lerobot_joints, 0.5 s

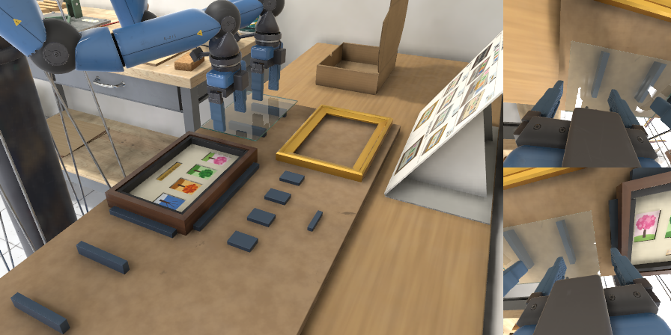R joints -50 28 71 3 -97 50, 420 199 78, 0 6 -100, 0 -100 -6, 86. L joints 29 6 102 4 -110 -28, 420 387 71, 0 -8 -100, 0 -100 8, 87. Torso joints 784. Base. Camera 885 -563 515, -40 74 -55, 88 47 -2
{"right_j1.pos": -49.6, "right_j2.pos": 28.4, "right_j3.pos": 70.9, "right_j4.pos": 2.6, "right_j5.pos": -96.6, "right_j6.pos": 49.8, "right_grip.pos": 92, "left_j1.pos": 29.1, "left_j2.pos": 5.9, "left_j3.pos": 102.1, "left_j4.pos": 4.3, "left_j5.pos": -110.0, "left_j6.pos": -27.7, "left_grip.pos": 92, "t1.pos": 783.9, "forward.pos": 0.0, "left.pos": 0.0, "turn_left.pos": 0.0}

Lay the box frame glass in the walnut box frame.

{"right_j1.pos": -50.8, "right_j2.pos": 31.2, "right_j3.pos": 64.6, "right_j4.pos": 2.7, "right_j5.pos": -92.7, "right_j6.pos": 50.9, "right_grip.pos": 92, "left_j1.pos": 29.1, "left_j2.pos": 6.0, "left_j3.pos": 101.7, "left_j4.pos": 4.4, "left_j5.pos": -109.7, "left_j6.pos": -27.7, "left_grip.pos": 92, "t1.pos": 783.9, "forward.pos": 0.0, "left.pos": 0.0, "turn_left.pos": 0.0}
